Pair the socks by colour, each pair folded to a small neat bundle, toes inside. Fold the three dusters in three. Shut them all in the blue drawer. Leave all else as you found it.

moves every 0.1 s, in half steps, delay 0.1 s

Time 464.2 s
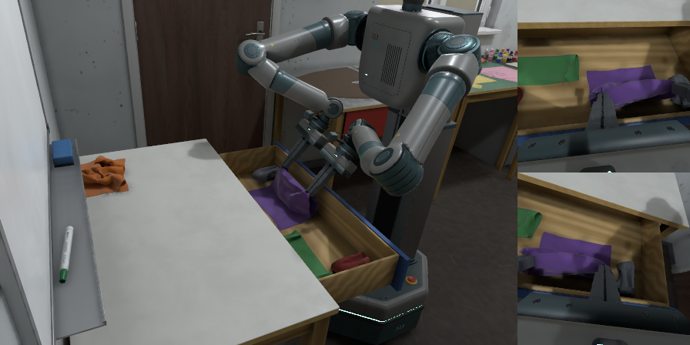C530 R535676576444581486458486590002e500586608 L553682537443581486457486589002e591614464

hold
R497504501 L498502499
R494512499498500499500 L495508498498500499500
R488518497 L491514496
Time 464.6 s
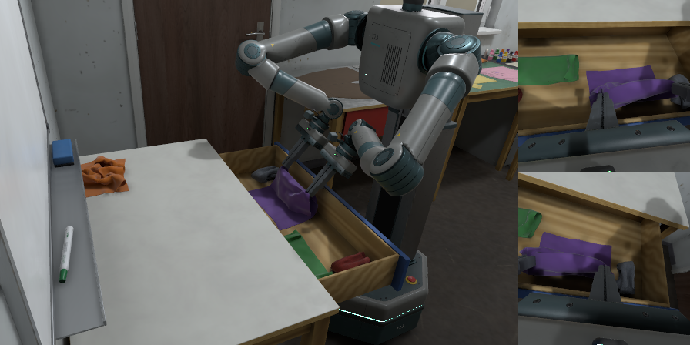C530 R534677576443581486458486590002e499586609 L552682537443581486457486589002e591614464

R486524496496500498500 L487518494496500498500
R484524493498500495500 L485520494498502495500
R484524493500502489500 L484520493502502490500
R482520492505502483500 L482520492507504484500
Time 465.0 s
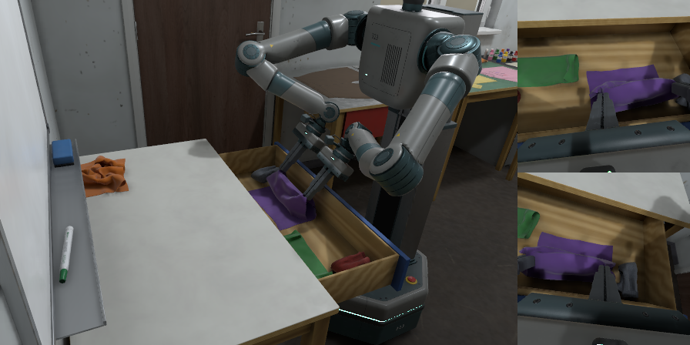C530 R532681575445582485458488590002e498587612 L550685536445582485458488590002e591614464

R482520492508504477500e479474548 L482518492511504476500e493456477
R480518491512504473500e477480562 L480516491512504473500e489448475
R482518492511504470500 L482514492513502471500
R482516492512502468500 L482514492514502469500
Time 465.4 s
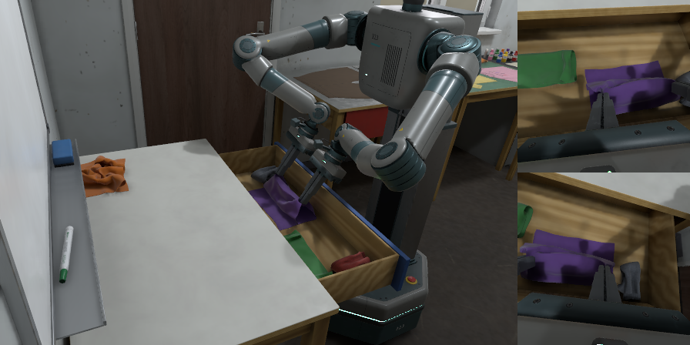C530 R528684573457590492458488590002e495584619 L547689535457590491458489590002e590607460

R482516492511502470500 L482512492513502471500
R480516491511502470500 L482512492511502470500
R480516491511502470500 L482510492513502471500
R480514491509502469500 L484510493511502470500
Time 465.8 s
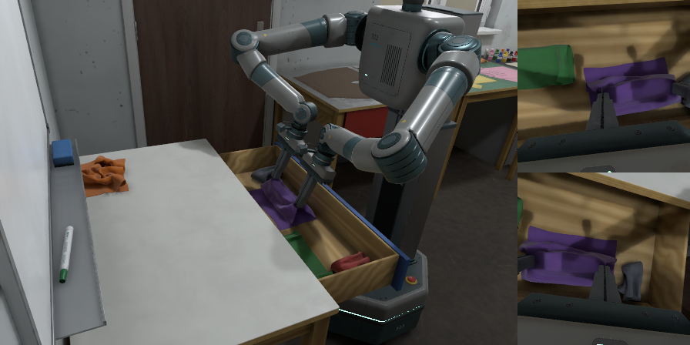C530 R525687572472596498457489590002e493579625 L544691533472596497457490590002e588601459

R480514491509502469500 L484510493513502471500e480464500
R480514491509502469500 L484510493511502470500
R480514491509500471500e497484507 L482510492511502470500
R478514490511500470500e498492505 L482510492511500470500
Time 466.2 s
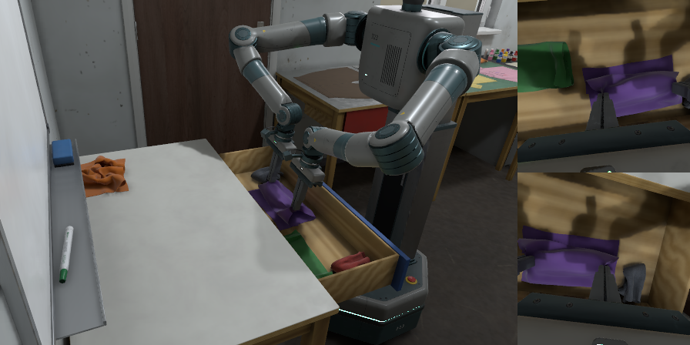C530 R522690570489599504456491589002e492577628 L541693532489599504456492589002e585596459

R476516489511498470500 L480508491511498470500
R473516488510498467500 L480510491512498468500
R473518488510498467500 L480510491512496468500
R473516486509498469500 L479508493512496468500
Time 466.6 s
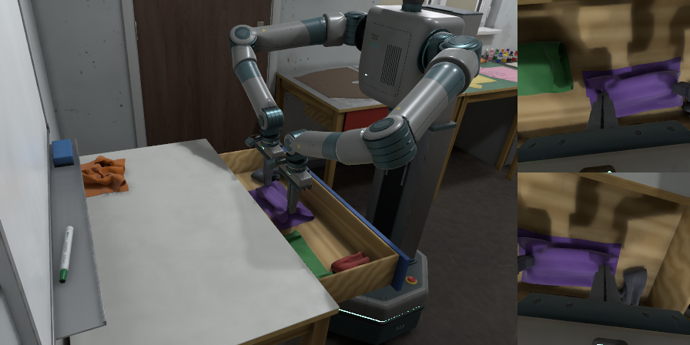C530 R518693568506599511454493588002e492578629 L538695530506599510454494589002e581594461

R473516486509496471500 L482508492510496472500
R479512488508496477500 L485506494509496475500
R484510493506496481500 L489504495506498481500
L493502497
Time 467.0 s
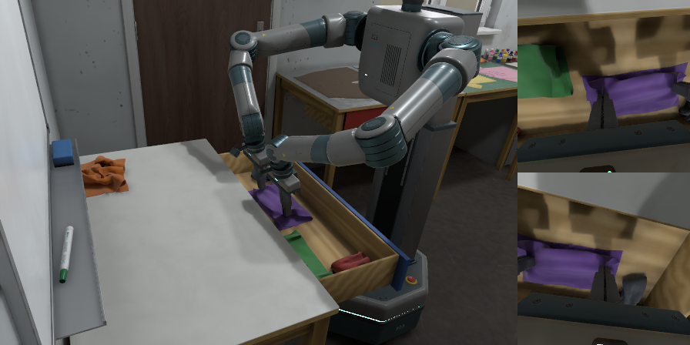C530 R514695566520597516451496587002e493582627 L535696529520597516451496587002e578596465

R496502498
hold
L502498501
hold
hold
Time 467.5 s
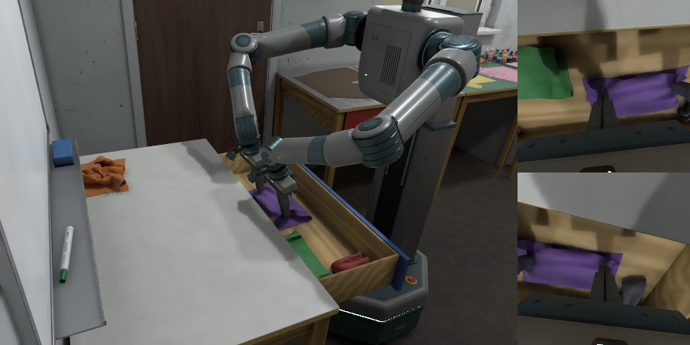C530 R513695566522596517451496587002e494584626 L534697529522596516451497587002e577597466

R515496506497502501500 L513494506
R529492513497504501500 L526488511497502501500
R545488522495506502500e494486519 L538486517494504504500
R554488526494506504500 L545484522494506504500
R556492527493506506500 L547490523493508506500e500490496
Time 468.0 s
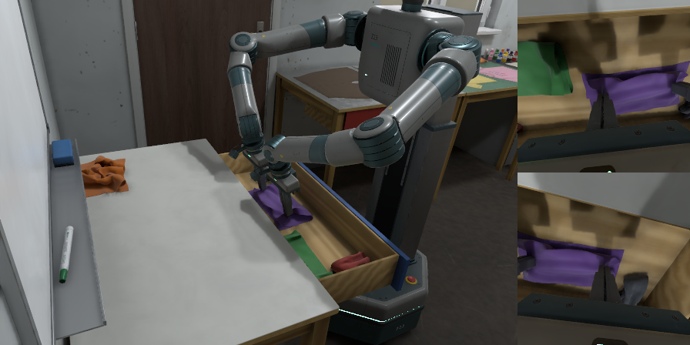C530 R517695568521597514453497588002e493581629 L538695530521597514452498588002e578595465

R558498528493506506500 L547494523493506506500e499492497
R554500526493506506500 L548498521493506506500
R552502525495506506500 L546498520495504506500
R545502522496504505500 L540498518495504506500
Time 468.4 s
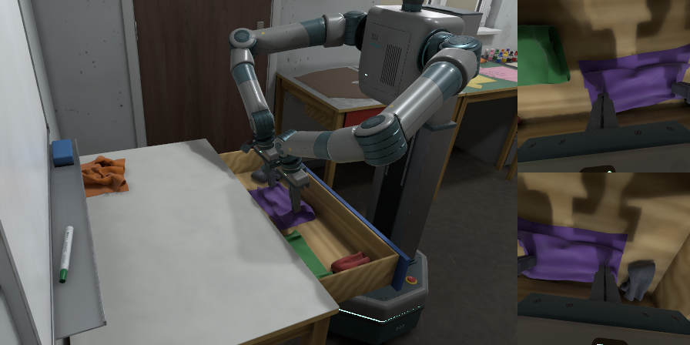C530 R526694572518598510456499590002e492580633 L545695534519598510455499589002e578594464

R538502517496504505500 L533498515496504505500
L522498510
R513500506
hold
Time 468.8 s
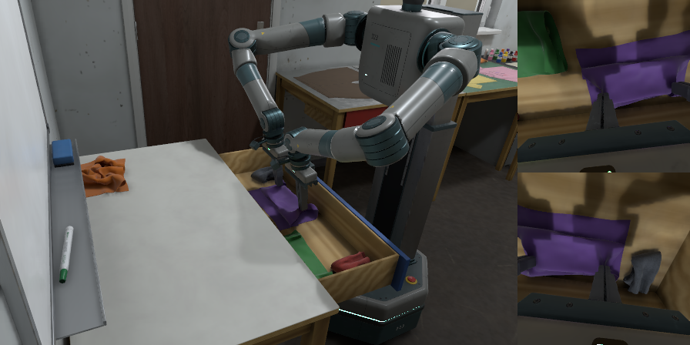C530 R531695575516598507457500590002e492581634 L550695536516598508457500590002e579595464

hold
hold
R502498505500500500510 L503498497499500502510
R500498509499500502523 L504498495499500502522
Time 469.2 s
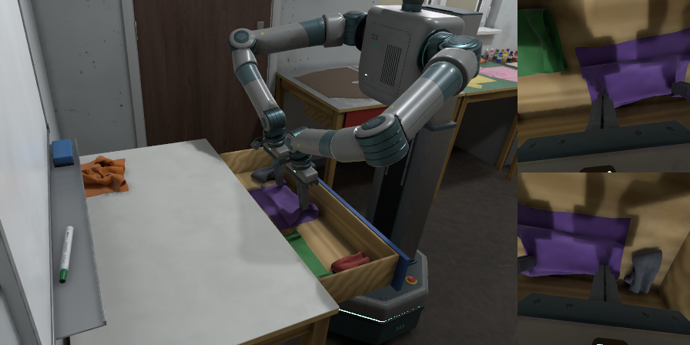C530 R531695575516598507458500591002e492581634 L550695536516598508457500590002e579595464

R498498514 L509498491
R497498516500500500511 L509498489500500500512
R498496514 L509496489
R498492510500500500505 L507494490500500500505
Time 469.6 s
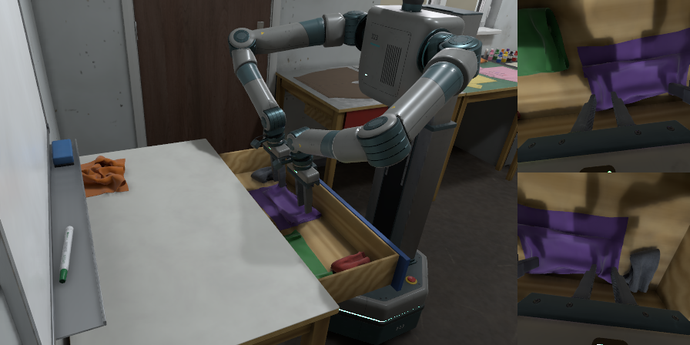C530 R531695577516598507458500591036e492581637 L551695535516598507457500590036e580595462

R498478505498500504500 L503478493499500502500
R495462502498500505505 L498462495498500505505
R490446498496500509500e494456504 L492444494496500509500
R485440494494500513500 L485440494494500513500
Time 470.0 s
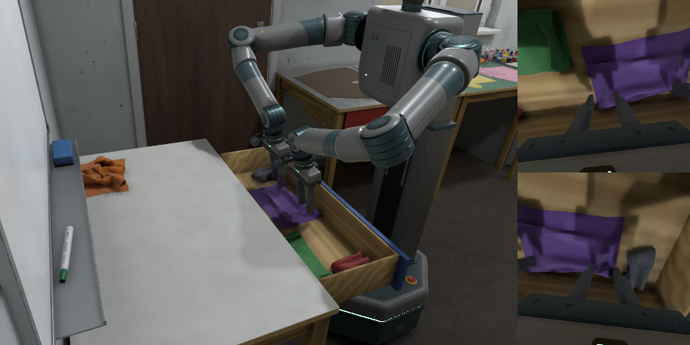C530 R530691578514599506458500591046e491577638 L551691533514599507457500590046e581592460

R472448485493500516500 L471448487493500516500
R458462477493500516500 L456462481492500518500e490464498
R442476468493500516500 L439476475493500516500e488472503
R431488463494500515500 L428488470492500514500
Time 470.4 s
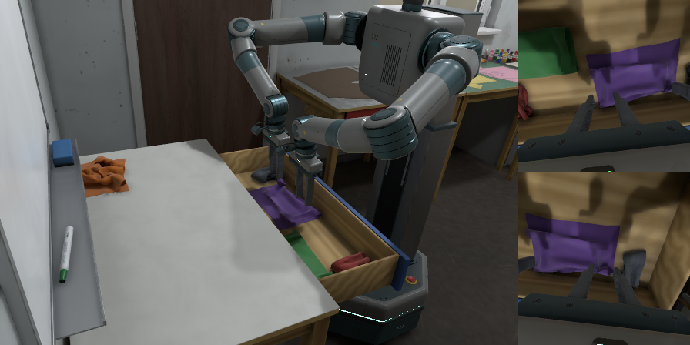C530 R525684575506600502458500591046e490571638 L546683531506600503457500590046e580586459

R429506462495500511500 L427508468493500510500
R430526465 L430526467
R439540469 L439540469498500504500
R450546475 L450544474
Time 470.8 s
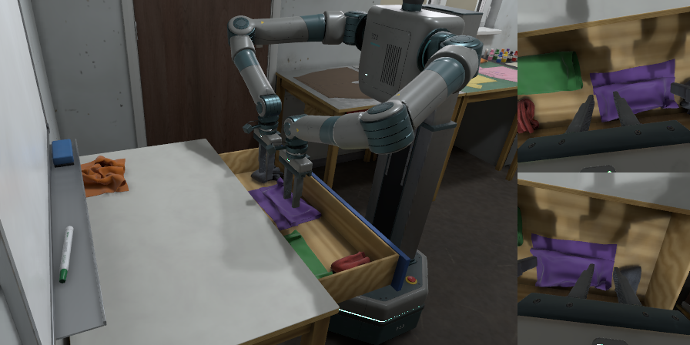C530 R514685569501600500458500591046e491572636 L535685526501600500457500590046e578586461

R468534484 L468534484
hold
hold
R500500500
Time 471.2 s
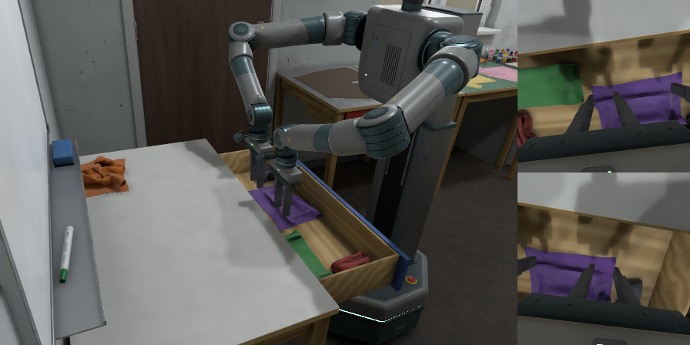C530 R509691566501600500458500591046e491575635 L529690523500600500457500590046e578589462

hold
hold
R494526493500498500500e504514482 L497526503500498500500
R490548487500496500500 L492548503500496500500
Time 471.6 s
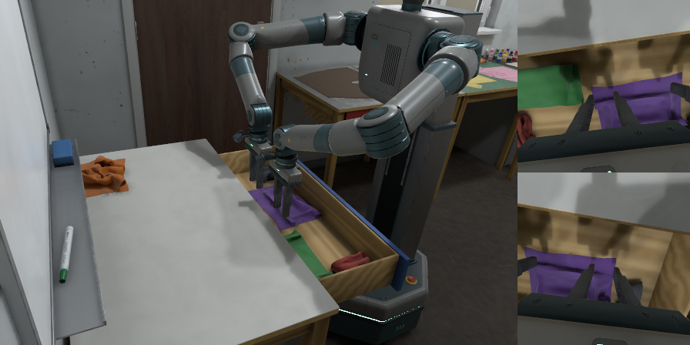C530 R508691566500600500458500591046e491576634 L529690523500600500457500590046e578589463

R490558487 L492560503e493536521
R493550490 L496552500e495530517
R497536497499498502500 L499538502e497520512
R502526501 L502526501
